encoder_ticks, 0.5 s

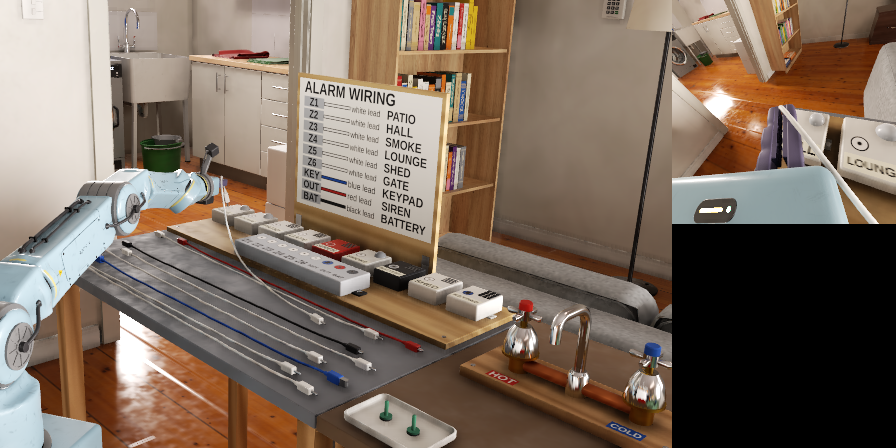R joints -6 72 -4 32 -131 15 -50, 969 41 899, 99 -11 -9, -11 -99 0, 3. Torso joints 356. Base. Camera -759 -726 1344, 93 25 -28, 27 -96 4
1980,2865,1999,2417,552,2220,1475,3,356,0,0,2048

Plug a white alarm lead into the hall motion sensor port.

1976,2891,1975,2370,645,2200,1414,0,356,0,0,2048
